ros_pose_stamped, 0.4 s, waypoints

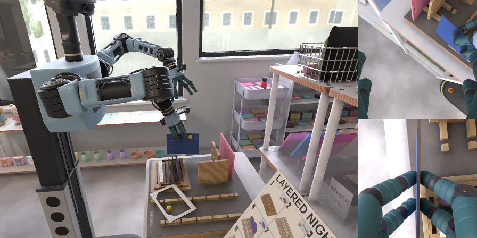R 448 36 145, 40 -4 -92, -9 -100 1, 0, tips 19 -5 131, 19 7 131, -19 6 130, -19 -6 130. L 478 187 303, 36 -42 -83, -78 -62 -3, 112, tips 19 66 131, 19 -66 131, -19 -66 131, -19 66 131. Base. Camera 352 -891 637, 8 92 -39, 99 -10 -2
right_pose: {position: {x: 0.4485, y: 0.0363, z: 0.1448}, orientation: {x: 0.978, y: -0.042, z: 0.205, w: 0.012}}
right_gripper: {position: 0.0000}
right_thumb: {thumb_x: 0.0185, thumb_y: -0.0054, thumb_z: 0.1307}
right_index: {index_x: 0.0186, index_y: 0.0072, index_z: 0.1310}
right_middle: {middle_x: -0.0186, middle_y: 0.0062, middle_z: 0.1305}
right_ring: {ring_x: -0.0186, ring_y: -0.0064, ring_z: 0.1302}
left_pose: {position: {x: 0.4785, y: 0.1868, z: 0.3026}, orientation: {x: 0.861, y: -0.419, z: 0.264, w: 0.114}}
left_gripper: {position: 0.1117}
left_thumb: {thumb_x: 0.0186, thumb_y: 0.0660, thumb_z: 0.1311}
left_index: {index_x: 0.0186, index_y: -0.0661, index_z: 0.1310}
left_middle: {middle_x: -0.0186, middle_y: -0.0661, middle_z: 0.1310}
left_ring: {ring_x: -0.0186, ring_y: 0.0661, ring_z: 0.1311}
base: {forward: 0.0000, left: 0.0000, turn_left: 0.000}

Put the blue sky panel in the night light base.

right_pose: {position: {x: 0.4454, y: 0.0065, z: 0.1948}, orientation: {x: 0.945, y: -0.255, z: 0.198, w: 0.060}}
right_thumb: {thumb_x: 0.0181, thumb_y: 0.0168, thumb_z: 0.1173}
right_index: {index_x: 0.0186, index_y: -0.0253, index_z: 0.1083}
right_middle: {middle_x: -0.0186, middle_y: -0.0240, middle_z: 0.1090}
right_ring: {ring_x: -0.0186, ring_y: 0.0238, ring_z: 0.1089}
left_pose: {position: {x: 0.4788, y: 0.1864, z: 0.3025}, orientation: {x: 0.861, y: -0.419, z: 0.265, w: 0.113}}
left_thumb: {thumb_x: 0.0186, thumb_y: 0.0661, thumb_z: 0.1310}
left_index: {index_x: 0.0186, index_y: -0.0662, index_z: 0.1310}
left_middle: {middle_x: -0.0186, middle_y: -0.0662, middle_z: 0.1310}
left_ring: {ring_x: -0.0186, ring_y: 0.0662, ring_z: 0.1310}
base: {forward: 0.0001, left: -0.0003, turn_left: -0.001}
